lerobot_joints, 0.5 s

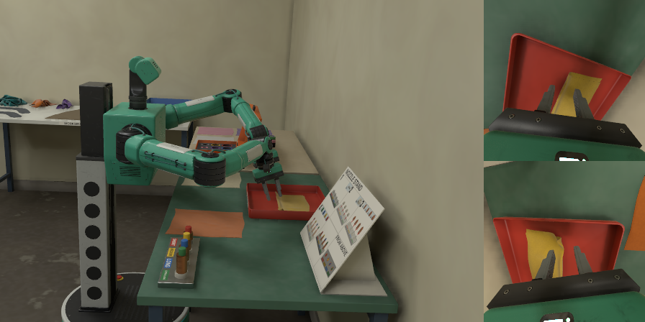R joints 89 43 -88 107 -106 84 -36, 625 -188 82, 31 0 -95, -94 -18 -30, 38. L joints 106 19 -109 98 -95 71 0, 628 24 84, 31 0 -95, 93 18 31, 37. Torso joints 514. Base. Camera 433 -2031 713, 3 97 -26, 100 -2 5
{"right_j1.pos": 89.5, "right_j2.pos": 43.3, "right_j3.pos": -88.0, "right_j4.pos": 107.0, "right_j5.pos": -106.4, "right_j6.pos": 83.8, "right_j7.pos": -36.0, "right_grip.pos": 34, "left_j1.pos": 105.9, "left_j2.pos": 19.5, "left_j3.pos": -108.5, "left_j4.pos": 97.6, "left_j5.pos": -95.1, "left_j6.pos": 70.9, "left_j7.pos": -0.2, "left_grip.pos": 34, "t1.pos": 514.3, "forward.pos": 0.0, "left.pos": 0.0, "turn_left.pos": 0.0}

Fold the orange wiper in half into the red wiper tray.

{"right_j1.pos": 91.0, "right_j2.pos": 43.0, "right_j3.pos": -86.8, "right_j4.pos": 106.4, "right_j5.pos": -101.8, "right_j6.pos": 87.0, "right_j7.pos": -37.0, "right_grip.pos": 34, "left_j1.pos": 106.8, "left_j2.pos": 19.8, "left_j3.pos": -106.7, "left_j4.pos": 97.0, "left_j5.pos": -90.4, "left_j6.pos": 73.5, "left_j7.pos": -2.5, "left_grip.pos": 37, "t1.pos": 514.2, "forward.pos": 0.0, "left.pos": 0.1, "turn_left.pos": 0.0}
